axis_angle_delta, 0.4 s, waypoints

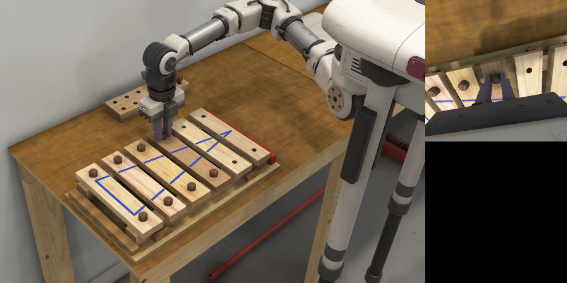R 604 270 83, 0 -1 -100, 0 -100 1, 19. Base. Camera -292 1008 994, 54 -56 -63, -69 -72 4

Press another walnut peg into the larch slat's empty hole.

position: 0.0 0.0 0.0; rotation: 0.76 -0.65 0.01 0.5; gripper: 3.1
base: -0.1 0.0 0.0
